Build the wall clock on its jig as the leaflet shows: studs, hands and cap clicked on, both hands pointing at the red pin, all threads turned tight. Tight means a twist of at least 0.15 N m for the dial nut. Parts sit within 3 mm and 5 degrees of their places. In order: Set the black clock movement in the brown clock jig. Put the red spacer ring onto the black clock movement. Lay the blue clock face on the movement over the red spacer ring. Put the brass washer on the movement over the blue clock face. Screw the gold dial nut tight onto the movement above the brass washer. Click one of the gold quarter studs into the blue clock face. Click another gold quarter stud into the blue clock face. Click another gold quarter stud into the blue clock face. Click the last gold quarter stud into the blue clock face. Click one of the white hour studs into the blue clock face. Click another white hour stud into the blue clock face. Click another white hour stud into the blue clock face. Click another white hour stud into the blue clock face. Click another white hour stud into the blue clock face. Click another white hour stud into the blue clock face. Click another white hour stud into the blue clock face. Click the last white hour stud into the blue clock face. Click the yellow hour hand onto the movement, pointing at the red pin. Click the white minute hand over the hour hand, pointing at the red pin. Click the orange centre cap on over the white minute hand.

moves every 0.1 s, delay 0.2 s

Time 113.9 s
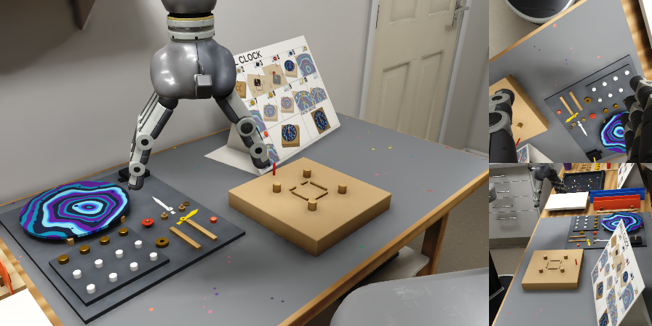C526 R482570398500600500402500482152t500408676i530590678m500590678r470590678e540446339

hold
Ri500503499r500503499
Ri500513494r500513494
Ri500520490r500520490
Ri500527483r500527483
Ri500521485r500521485
Ri500514489r500514489
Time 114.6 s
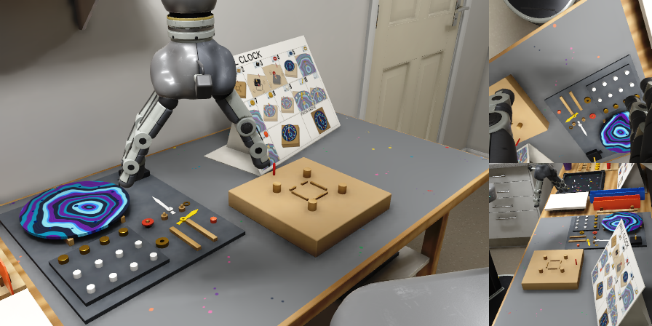C526 R482570398500600500402500482152t500408676i530606671m500590678r470606671e540446339

Ri500507494r500507494
hold
Rt500501500m500499500
R500501500t500509500m500491500
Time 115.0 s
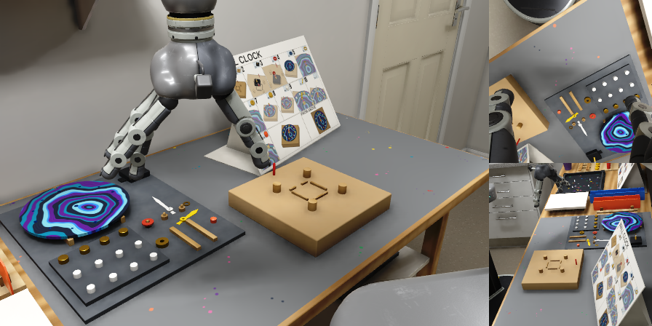C526 R482570398500600500402500482152t500407676i530624657m500590678r470624657e540446339

R500502500t500512500m500488500
R500502500t500511499m500489499
Rt500509499m500490499
Rt500507500m500489500
Rt500507500m500488500
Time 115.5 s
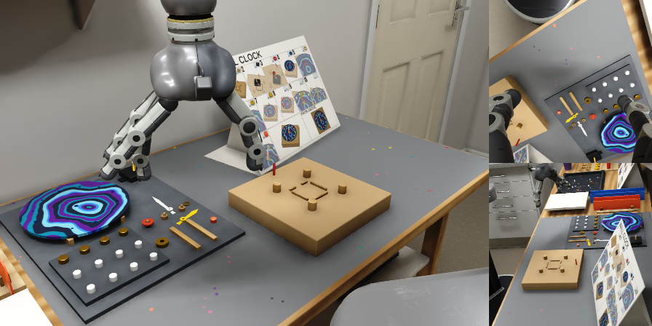C526 R482571398500600500402500482136t500419676i530625657m500578678r470625657e540447340

Rt500507500m500488500
Rt500507500m500488500
Rt500508500m500488500 B507500500
Rt500508499m500488500 B521500500
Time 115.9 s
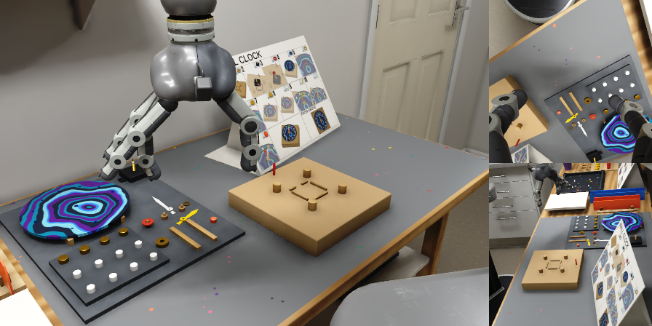C526 R482571398500600500402500482111t500428676i530625657m500562678r470625657e540447340

Rt500509500m500488497 B536500500
Rt500509500m500488492 B547500500
Rt500510500m500487486 B554500500
Rt500510500m500488486 B555500500
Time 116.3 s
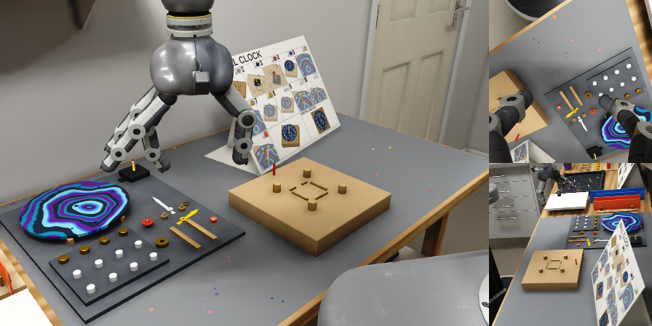C526 R480571409500600500402500482086t500437676i530625657m500547676r470625657e537447353

Rt500510500m500490491 B552500500
Rt500510495m500490495 B544500500
Rt500512490m500491499 B532500500
Rt500512485m500493499 B517500500
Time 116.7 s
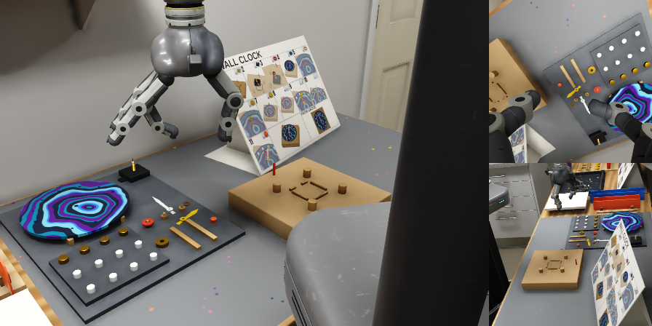C526 R476571432500600500402500482060t500448676i530625657m500531661r470625657e533447375

Rt500513486m500495500 B505500504
Rt500510491m500495500 B500500515
Rt500507496m500496500 B499500530
R499501500t500505499 B500500545
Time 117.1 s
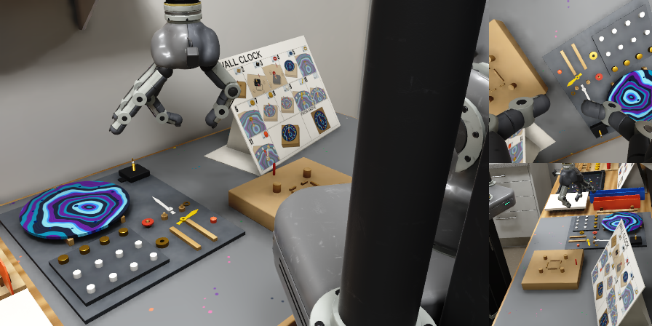C526 R474571438500600500402500482037t500463662i530625657m500523660r470625657e532447380

R499500499t500505501 B500500556
Rt500508501 B500500564
R500500499t500506500 B500500570
Rt500505500 B500500571
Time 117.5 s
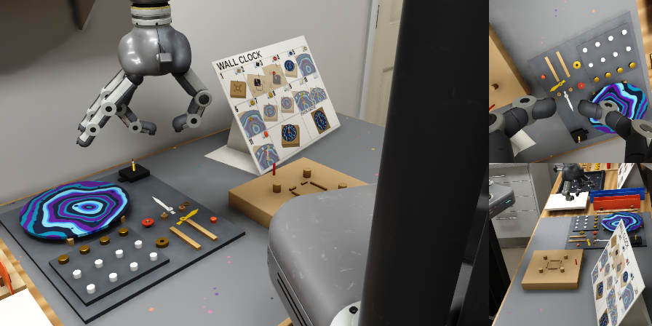C526 R461571427500600500405500470026t500471658i530625657m500520660r470625657e526447376

Rt500500499m500498499 B500500569
Rt500502498i500496504m500493497r500496504 B500500563
Rt500501499i500500501m500498499r500500501 B500500555
Rt500504499i500496504m500495498r500496504 B500500543
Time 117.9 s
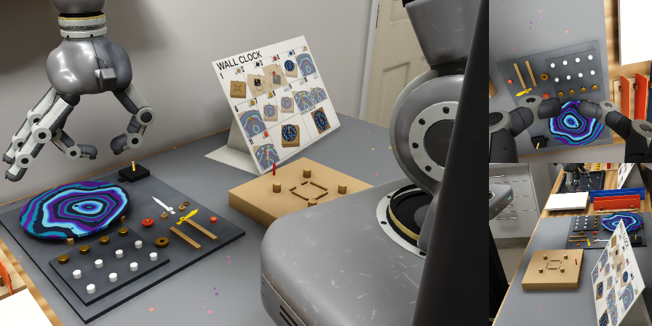C526 R441571401500600500414500448019t500476658i530624657m500518660r470624657e515447367

Rt500502501i500501499m500504502r500501499 B500500529
Ri500502498r500502498 B500500514
R501499502
hold
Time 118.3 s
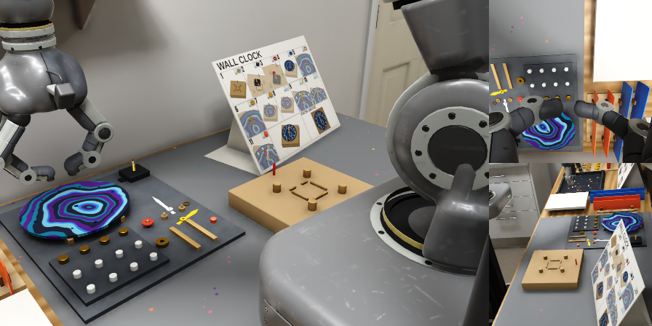C526 R434571388500600500421500439013t500479657i530621660m500515658r470621660e512447363

Ri500504497r500504497
hold
Ri500502498r500502498
hold
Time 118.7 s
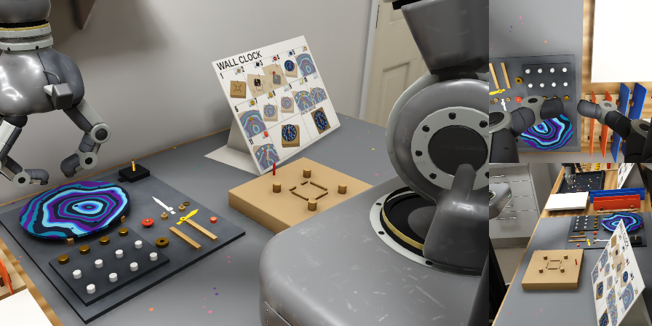C526 R434571387500600500421500438017t500479658i530623659m500519660r470623659e512446362

hold
R500503506500498500500
R499507514501496501500
R499513527501492502500
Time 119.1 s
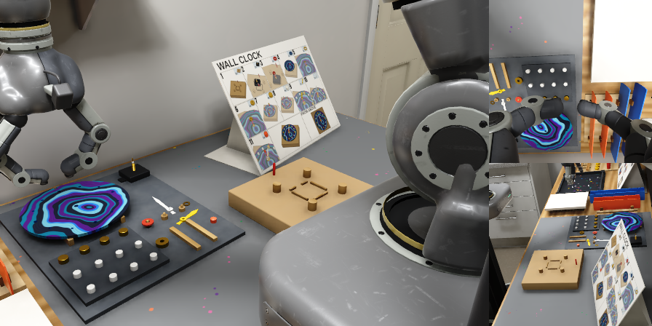C526 R434571388500600500421500438017t500479658i530625657m500519660r470625657e512446362

R498519537501488503500
R498524548501485504500
R497526554502483504500
R498527557502483504500
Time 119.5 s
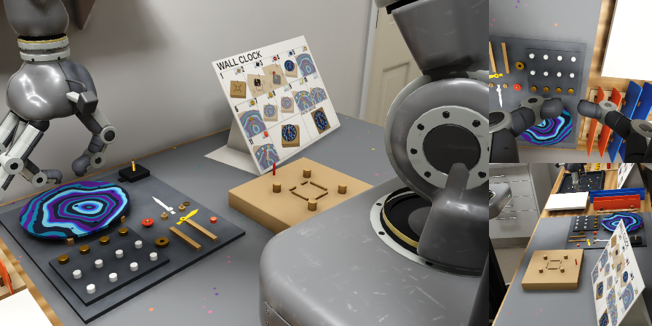C526 R433577401497600501431499427017t500479658i530625657m500519660r470625657e510449368

R498527557502483505500
R497526558501484505500
R497525558501484505500
R498524559501484505500
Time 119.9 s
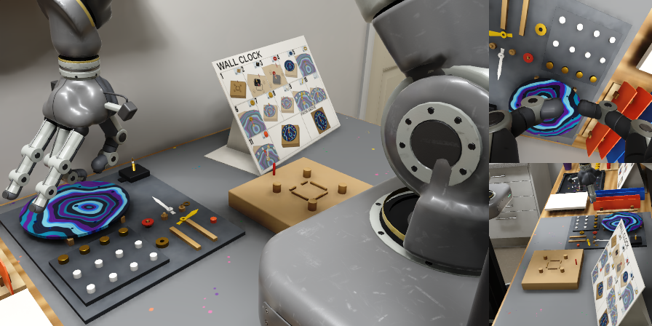C526 R432589426491600501453497412017t500479658i530625657m500519660r470625657e506458385

R498524559501485505500
R498522559501486505500
R498521560500487504500
R498519561500488504500
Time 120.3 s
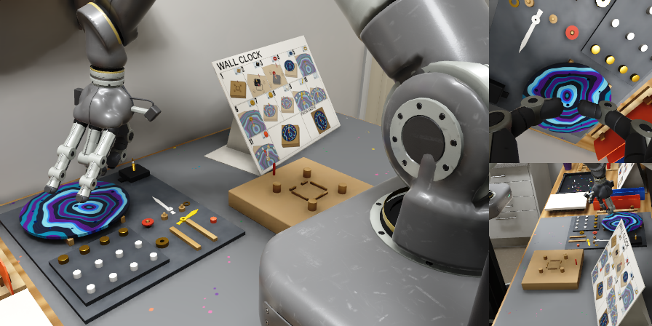C526 R431600451485599498475494403017t500479658i530625657m500519660r470625657e507472404

R499518560500489504500
R500514555501492503500
R500510549501494502500
R499506539501496502500
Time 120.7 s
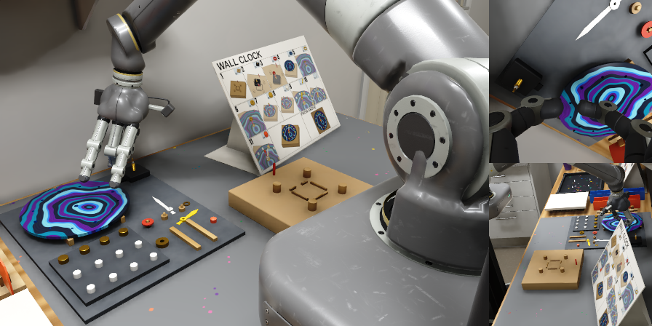C526 R430609480481598494494493400017t500479658i530625657m500519660r470625657e508498422

R499504529
R499501519
R500500511501500500500
R500500507
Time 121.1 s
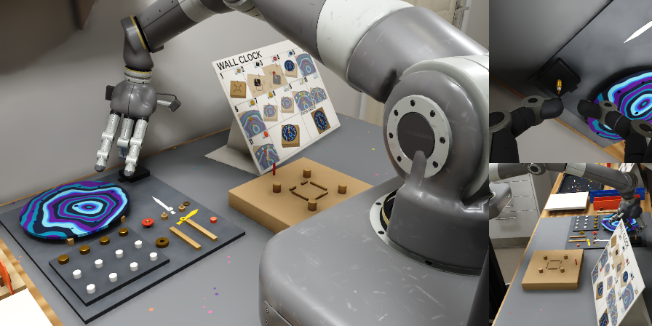C526 R430611493479598493498493400017t500479658i530625657m500519660r470625657e505511426

R500500505
hold
hold
hold
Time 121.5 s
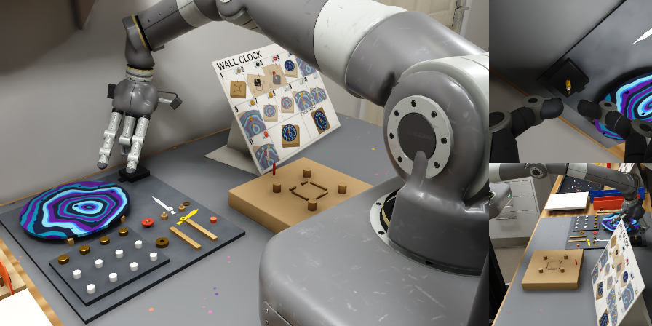C526 R430611496479598494498493400017t500479658i530625657m500519660r470625657e504516426

hold
R499506499
R499514499
R500520499
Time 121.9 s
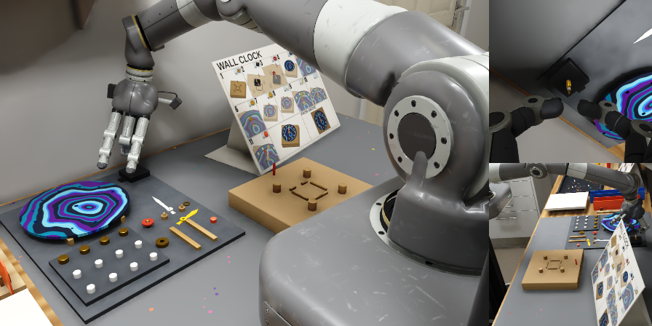C526 R430611496479598494498493400017t500479658i530625657m500519660r470625657e504516426

R500521500
R500518500
R500514500
R500509500
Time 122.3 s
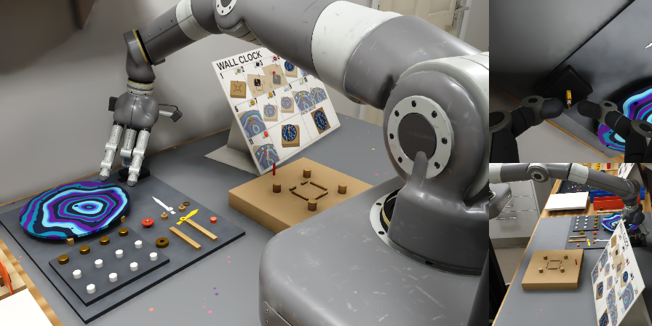C526 R430620496479598494498493400017t500479658i530625657m500519660r470625657e503522427

R500504500
hold
hold
hold
